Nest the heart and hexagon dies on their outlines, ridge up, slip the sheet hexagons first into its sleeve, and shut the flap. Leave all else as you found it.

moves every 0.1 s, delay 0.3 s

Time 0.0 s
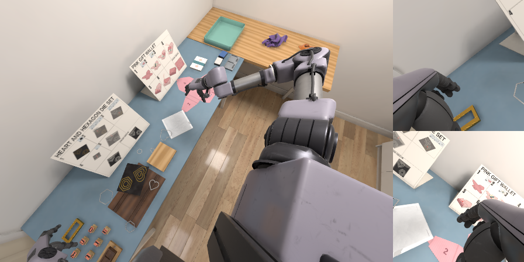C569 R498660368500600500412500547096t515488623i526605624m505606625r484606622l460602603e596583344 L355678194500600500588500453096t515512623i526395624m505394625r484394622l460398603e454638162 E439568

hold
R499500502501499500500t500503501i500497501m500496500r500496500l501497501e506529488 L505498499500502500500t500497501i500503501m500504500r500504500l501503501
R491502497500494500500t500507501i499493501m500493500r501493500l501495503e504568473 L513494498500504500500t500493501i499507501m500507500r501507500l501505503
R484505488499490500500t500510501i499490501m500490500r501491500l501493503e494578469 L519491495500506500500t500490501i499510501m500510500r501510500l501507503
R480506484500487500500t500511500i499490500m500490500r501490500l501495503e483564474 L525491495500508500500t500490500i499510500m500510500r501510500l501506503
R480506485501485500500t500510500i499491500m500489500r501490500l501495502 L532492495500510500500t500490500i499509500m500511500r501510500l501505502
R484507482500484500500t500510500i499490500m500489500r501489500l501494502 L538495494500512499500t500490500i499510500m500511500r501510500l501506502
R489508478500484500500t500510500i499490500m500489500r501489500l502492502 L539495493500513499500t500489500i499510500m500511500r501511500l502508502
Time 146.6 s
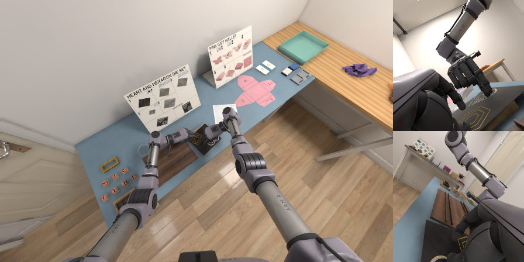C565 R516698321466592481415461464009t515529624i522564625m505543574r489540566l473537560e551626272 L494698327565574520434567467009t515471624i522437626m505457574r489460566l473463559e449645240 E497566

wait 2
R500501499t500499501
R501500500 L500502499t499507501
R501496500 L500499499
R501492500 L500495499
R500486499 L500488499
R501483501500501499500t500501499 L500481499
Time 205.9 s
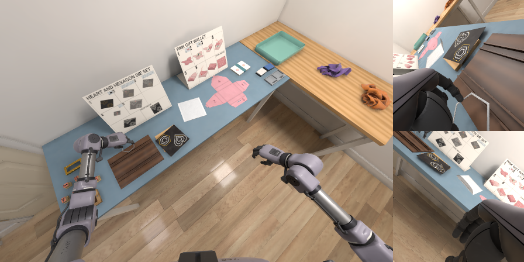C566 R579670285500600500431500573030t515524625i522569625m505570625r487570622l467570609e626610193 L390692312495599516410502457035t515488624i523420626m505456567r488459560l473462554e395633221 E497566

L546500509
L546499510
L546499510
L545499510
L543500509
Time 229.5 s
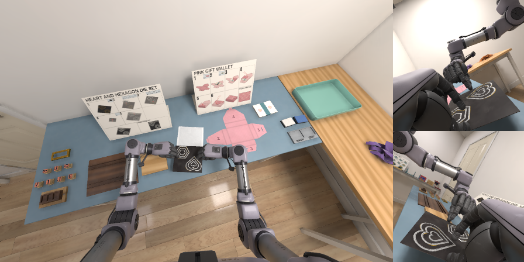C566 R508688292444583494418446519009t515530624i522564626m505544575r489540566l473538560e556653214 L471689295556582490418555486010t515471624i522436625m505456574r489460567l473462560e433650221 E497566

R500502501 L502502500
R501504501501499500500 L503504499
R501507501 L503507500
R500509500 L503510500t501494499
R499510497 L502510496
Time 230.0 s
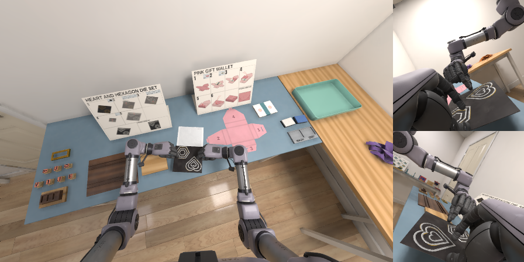C566 R508689292444582494418446519009t515529624i522564626m505544575r489540566l473538560e556653214 L471689294556582490418555486010t515471624i522436625m505456574r489460567l473462560e433650221 E497566

R499509491 L501509490
R498508487 L500508487
R498508488 L500509488t500493499
R498510492 L501510492
R499513496 L502512495
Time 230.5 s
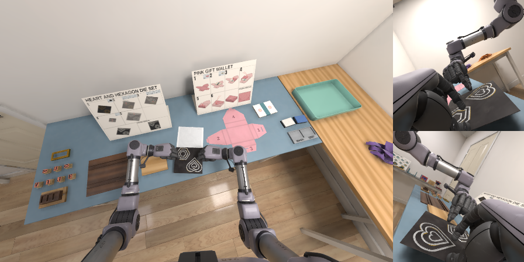C566 R509693291444583494418446518010t515529625i522564626m505544575r489540566l473538560e557653213 L472693293556582490418555486010t515471625i522436625m505456574r489460567l473462560e434651220 E497566

R499513498499500501500 L502512497
R499510500498500501500 L501511500499499500500
R499507501t501506499 L501508501t502494498
R499506501 L501506501499500500500
R499504500 L502504500
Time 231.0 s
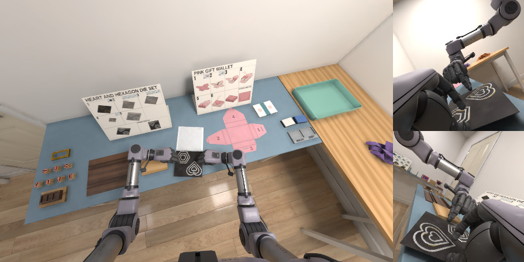C566 R509698287444582493418446518010t515529625i522564626m505544575r489540566l473538560e557654211 L472698289556582490418555486009t514471625i522436625m505456574r489460567l473462560e434651217 E497566

R499502500
hold
Rt501507498
hold
hold
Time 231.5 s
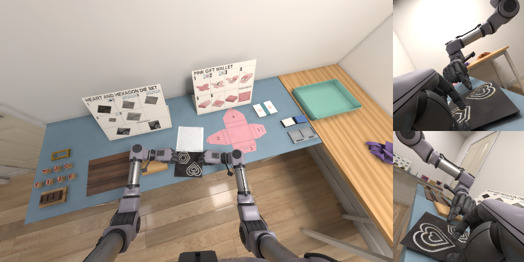C566 R509701287443582492418446519010t515529625i522564626m505544575r489540566l473538560e557654212 L472701289556582489417554485009t515471624i522436625m505456574r489460567l473462560e435651218 E497566

hold
R498501504500500500500 L500502504500500499500
R497501508 L499502507
R497501510500500500500 L500501509
R498501508 L501501508
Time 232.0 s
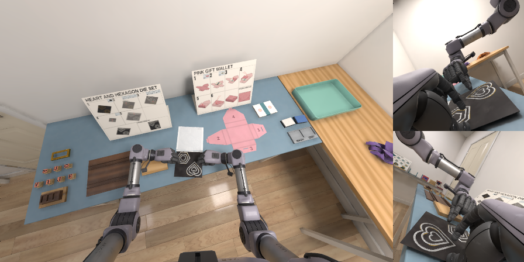C566 R509701287444582492418446519010t515529624i522564626m505544575r489540566l473538560e557654212 L472701289556582489417554485010t515471624i522436625m505456574r489460567l473462560e435651218 E497566

R499500507 L502501507
R499500508 L501500507
R499500508 L501500508
R499500506 L502501507
R499500504
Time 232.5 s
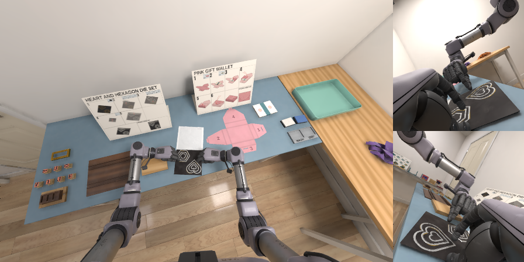C566 R508702291444582492418446519009t515529624i522564626m505544575r489540566l473538560e557653216 L471702293556582489418555485010t515471624i522436625m505456574r489460567l473462560e435650223 E497566

R500500502 L501500502
R503500500 L497500500
R507499500 L493499500
R507492500 L493492500
R505485504t500501500 L496485499499500500500t501499500
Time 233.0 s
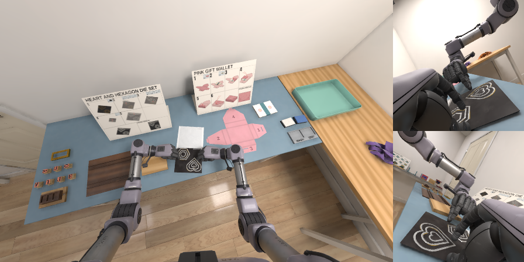C566 R508702293444582492418446519009t515530624i522564626m505544575r489540566l473538560e557653219 L471702295556582489418555485009t515471624i522436625m505456574r489460567l473462560e435649226 E497566

R499487522502500500500t499496501 L507487490496500500500t500503501
R494493543504501500500t499495501 L519494480493500500500t499505501
R492496554505501500500t499495501 L526498475491501500500
R491496556506500500500 L526499473491501501500
R491497554506500500500 L525502474494500501500
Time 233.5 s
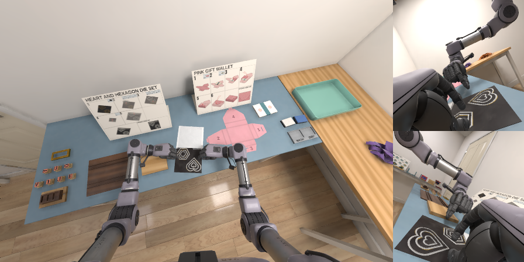C566 R510697297444582493418446519005t516534623i522564626m505544575r489540566l473538560e559653221 L470698294556582487418554484005t516466623i522436625m505456574r489460567l473462560e434650223 E497566

R492497551505501500500 L525504473
R495501532503501500500 L526505472
R498504512 L524505474
R500506499 L514504483
L505502493
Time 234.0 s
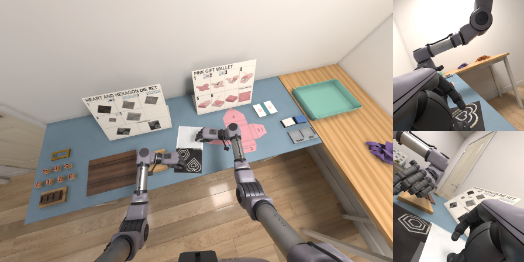C566 R506696325443582501419443514009t515529624i522564626m505544575r489540566l473538560e556644249 L483698280555580478417551478009t515470624i522436625m505456574r489460567l473462560e444653211 E497566

hold
hold
R500507500501501499500 L496504501500502499500
R500512502501502499500 L493509502500503499500
R499512502500502499500 L493509503
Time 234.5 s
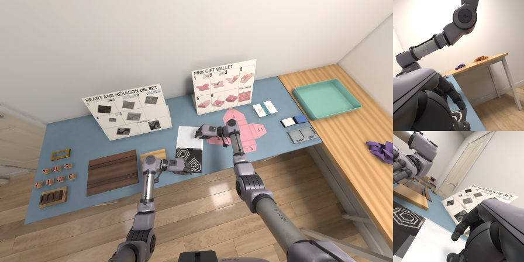C566 R505697328443582502419443514009t515529624i522564626m505544575r489540566l473538560e555641253 L490699273555580478417551478009t515470624i522436625m505456574r489460567l473462560e451654204 E497566

R500508501 L498507502500501500500
R501505500 L501503508
L501501515
L501500520t499502501
Rt499495501 L501500520
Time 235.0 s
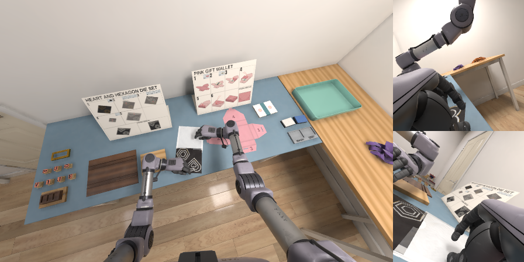C566 R505701329444583503418444516008t515531624i522564626m505544575r489540566l473538560e555641254 L488703273556580476417552480009t515470624i522436625m505456574r489460567l473462560e449653207 E497566

L502500520t498503501
Rt499494502 L501501521
Rt499493502 L501501520
Rt499492502 L501501520t497504500
L502501520
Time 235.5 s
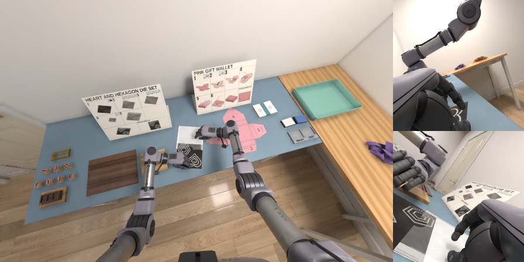C566 R505701329444583503418444516006t516533623i522564626m505544575r489540566l473538560e555640255 L489703283556580476417552480008t516469624i522436625m505456574r489460567l473462560e449652217 E497566

Rt498492501 L502500520t497505500
Rt498491501 L501500520t497505501
L501500519t497505501
Rt498490502 L501501512
Lt497505501
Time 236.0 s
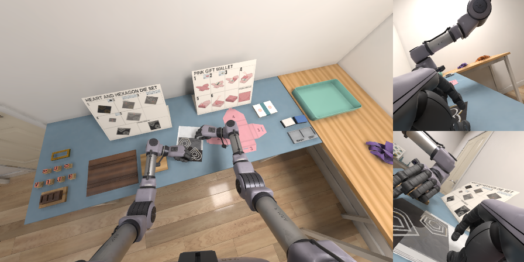C566 R505701329444583504418444516007t516532624i522564626m505544575r489540566l473538560e555640254 L489703293556580476417552480008t516469624i522436625m505456574r489460567l473462560e449650229 E497566

Rt498490502 L499500496t497505501
L494499494t496505501
L482500496
R500503498t498489501 L470501499
L464501501t500505501
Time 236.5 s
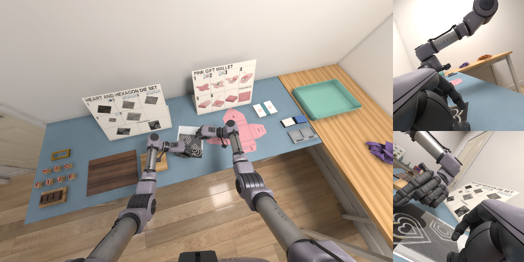C566 R505701329444583504418444516008t515531624i522564626m505544575r489540566l473538560e555640254 L489702298555580476417552480009t515470624i522436625m505456574r489460567l473462560e449648234 E497566

Rt498489502 L466501501
Rt498489502 L476502501t501505501
L487503503
L496503508
L499502512
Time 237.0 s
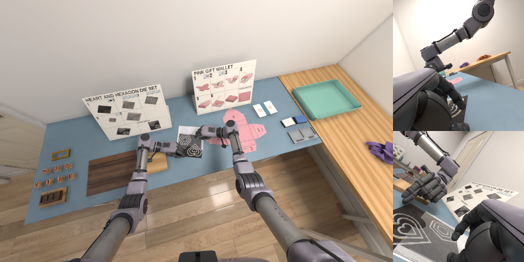C566 R505701329444583504419444516009t515530624i522564626m505544575r489540566l473538560e555640254 L476702298555580476417552480010t514471624i522436625m505456574r489460567l473462560e440647235 E497566

L501501514
Rt498488501 L502501513
L502501508t495506500
L501501503t494506500
Rt499489502 L499501495t493506500
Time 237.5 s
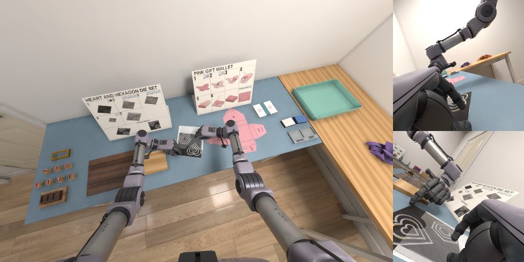C566 R505701329444583504418444515009t515530624i522564626m505544575r489540566l473538560e555640254 L473703303556580476417552480009t518470625i522436625m505456574r489460567l473462560e438643242 E497566

L498500490
L499496489t494506501
L503494490
L516494493t500502501
L529497496t503496500
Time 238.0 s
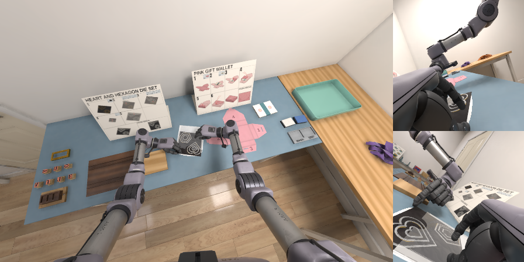C566 R505701329444583504418444515009t515529624i522564626m505544575r489540566l473538560e555640254 L473702304555580476417552480010t513471624i522436625m505456574r489460567l473462560e438643242 E497566

L537499497t504495500
L534499498
L522499499
hold
Rt499489502
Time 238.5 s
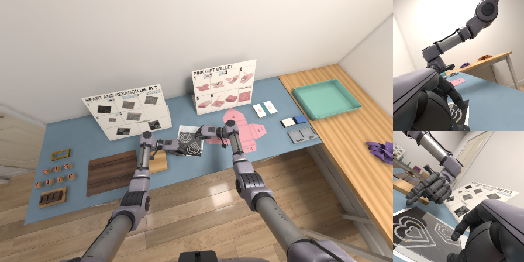C566 R505701329444583504418444515009t515529624i522564626m505544575r489540566l473538560e555640254 L482700301555580476417552480012t513473625i522436625m505456574r489460567l473462560e444646237 E497566

hold
hold
L500501499
L500502500500501500500
L500504501500503500500
L500506502
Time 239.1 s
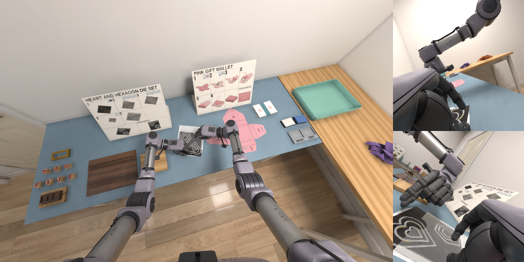C566 R505701329444583504418444515009t515529625i522564626m505544575r489540566l473538560e555640254 L488700301555580476417552480010t514471625i522436625m505456574r489460567l473462560e448647236 E497566

Rt500489501 L500506501
L500504501
L501501505
L501501509t500501500
L501500510
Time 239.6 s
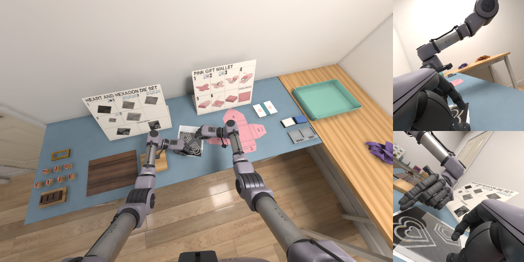C566 R505701329444583504418444515009t515529625i522564626m505544575r489540566l473538560e555640254 L488702301555580475416552483009t515471625i522436625m505456574r489460567l473462560e448645240 E497566

L501500510
L502500510t499502500
L502500510
L502501508
L502501508
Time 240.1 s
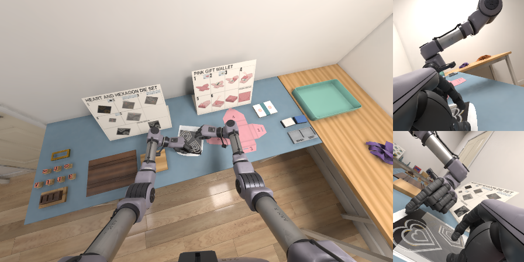C566 R505701329444583504418444515010t515529624i522564626m505544575r489540566l473538560e555640254 L488702306555580475416552483009t516470624i522436625m505456574r489460567l473462560e448642246 E497566

L502500509t498502500
L502500506
hold
Rt499490501 L500499498
L499495493
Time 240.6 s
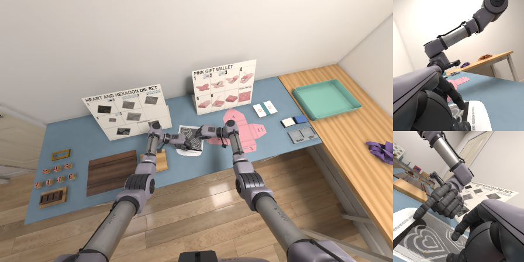C566 R505701329444583504418444515010t515529624i522564626m505544575r489540566l473538560e555640254 L489702311555580475416552483009t516470624i522436625m505456574r489460567l473462560e448637253 E497566

L498489485
L498485475t501499500
L498488470
Rt499491502 L499496470
L499505477
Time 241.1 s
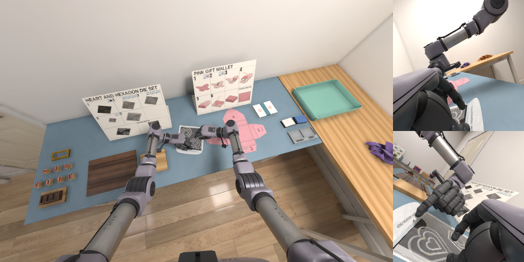C566 R505701329444583504418444515010t515529624i522564626m505544575r489540566l473538560e555640254 L489700309555580475416552483011t514472624i522436625m505456574r489460567l473462560e449640248 E497566

L499512487
L499512495
L500507499500501500500
hold
hold
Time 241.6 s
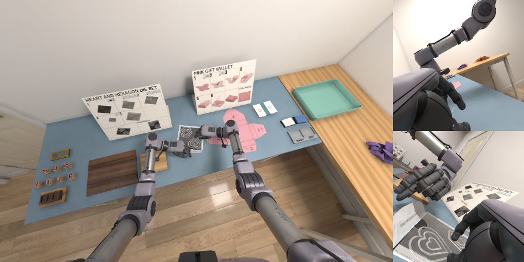C566 R505701329444583504418444515009t515530624i522564626m505544575r489540566l473538560e555640254 L488699297555580475416552483010t515471624i522436625m505456574r489460567l473462560e449648233 E497566

Rt500491501
L500500499
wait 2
L499500499
hold
L500500499
Rt500491502
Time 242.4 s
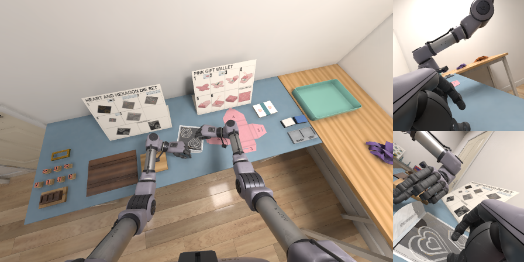C566 R505701329444583504418444515009t515529624i522564626m505544575r489540566l473538560e555640254 L488701297554580474416552483010t515471624i522436625m505456574r489460567l473462560e449648234 E497566

hold
L502502502
L503504506500499500500
L503503509500498500500
L501501510500497500500
L501497511500497500500
L501495511500497501500
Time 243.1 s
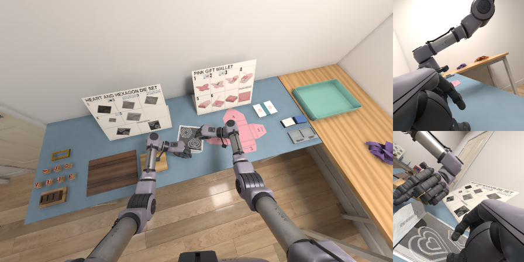C566 R505701329444583504418444515009t515530624i522564626m505544575r489540566l473538560e555640254 L489701298555580475416552483010t515471624i522436625m505456574r489460567l473462560e449647235 E497566

L501494511500497500500
L501493512500496500500
L500493512500496500500
L501494511500496500500
L501496512500497500500
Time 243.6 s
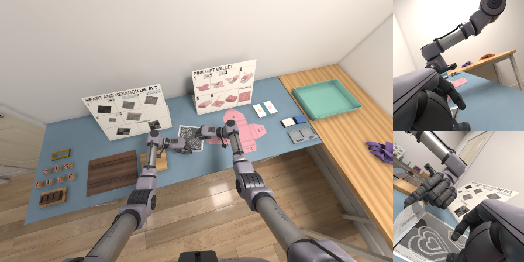C566 R505701329444583504418444515009t515530624i522564626m505544575r489540566l473538560e555640254 L490700304556580478417552479010t515471624i522436625m505456574r489460567l473462560e449646239 E497566

L501497513500497500500
L501498514500497500500
Rt499491501 L501500513500496500500
L501502512500496500500
L500505511500497500500
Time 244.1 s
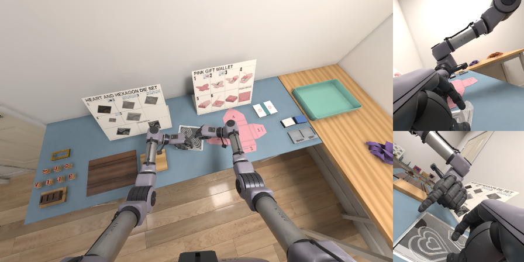C566 R505701329444583504418444515009t515530624i522564626m505544575r489540566l473538560e555640254 L490697311557580481419552473010t515471624i522436625m505456574r489460567l473462560e449644242 E497566

L500507510
L500508509
L501507506
L501505503
L501504501
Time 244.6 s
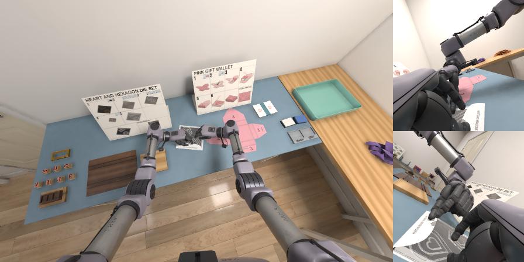C566 R505701329444583504418444515009t515530624i522564626m505544575r489540566l473538560e555640254 L491698318558580484420552469010t515471624i522436625m505456574r489460567l473462560e448640249 E497566

L500502500
hold
hold
Rt500491501 L500501499
L500502500
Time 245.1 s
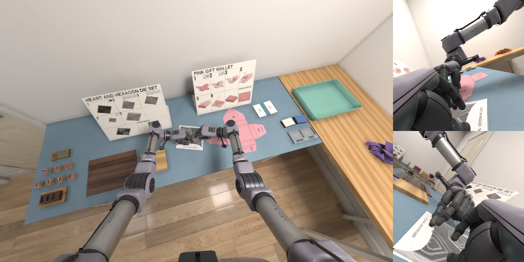C566 R505701329444583504418444515009t515530624i522564626m505544575r489540566l473538560e555640254 L491701320558580484420552469010t515471624i522436625m505456574r489460567l473462560e448637254 E497566

hold
Rt500492502
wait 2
R500498497 L500495499t499502501
R502491496 L498488498
R509477491 L490475494
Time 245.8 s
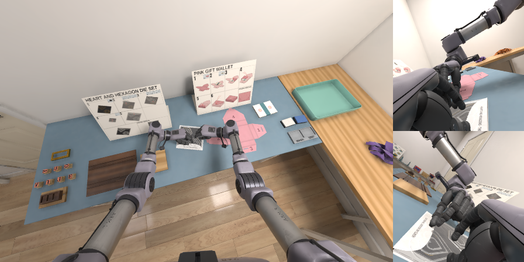C566 R505701329444583504418444515009t515530624i522564626m505544575r489540566l473538560e555640254 L491701320558580484420552469008t516470624i522436625m505456574r489460567l473462560e448636254 E497566

R518466487t500500499i500502500 L480466490t500501500i500498500
R526468482t500501499i500505500 L471468487t500505499i500495500
R531478480t500498499i501508500 L466478486t500508499i501492500
R533482481500500501500t500494499i501510500 L463482488t500510500i501490500
R535482480t500492500i501510500 L462482487t500510500i501490500
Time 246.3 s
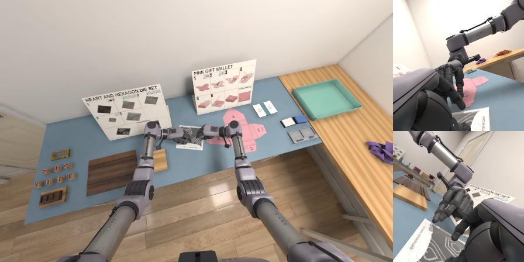C566 R509692326445583504418445516017t515522625i522564626m505544575r489540566l473538560e557645246 L487692318558580484420552469011t515472625i522436625m505456574r489460567l473462560e446642245 E497566

R534482480 L463483487
R533483481 L465484488
R521489488 L477490493
L491496497
L499499500500500500500
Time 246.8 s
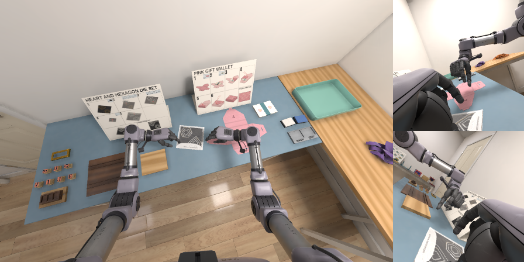C566 R526681316444583504418445516030t515516625i523578626m505544575r489540566l473538560e572649233 L468681311558580484420552469030t515484624i523422625m505456574r489460567l473462560e432645236 E497566

hold
hold
hold
hold
L500501501
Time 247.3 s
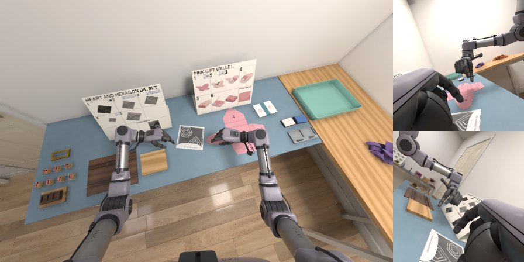C566 R531679313444583504419444516031t515515625i523578626m505544575r489540566l473538560e579649230 L462678309558580484420552469032t515486624i523421625m505456574r489460567l473462560e427645233 E497566

L499501502
hold
hold
hold
hold
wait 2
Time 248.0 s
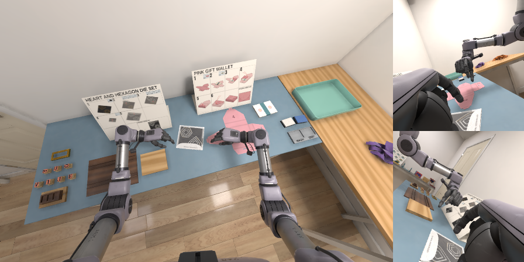C566 R531679313444583504419444516031t515515625i523578626m505544575r489540566l473538560e579649230 L462678310558580484420552469032t515486624i523421625m505456574r489460567l473462560e427645234 E497566

hold
hold
hold
hold
hold
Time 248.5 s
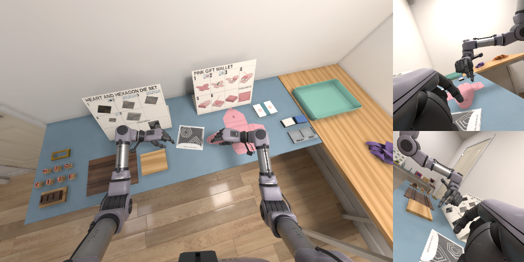C566 R531679313444583504419444516031t515515625i523578626m505544575r489540566l473538560e579649230 L462678310558580484420552469032t515486624i523421625m505456574r489460567l473462560e427645234 E497566

hold
hold
hold
hold
hold
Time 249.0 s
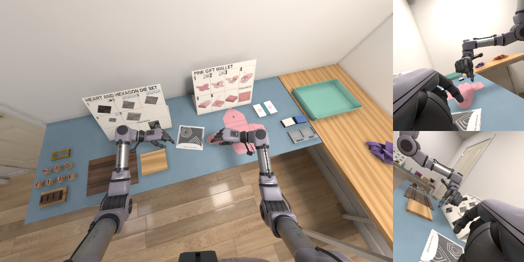C566 R531679313444583504419444516031t515515625i523578626m505544575r489540566l473538560e579649230 L462678310558580484420552469032t515486624i523421625m505456574r489460567l473462560e427645234 E497566

done
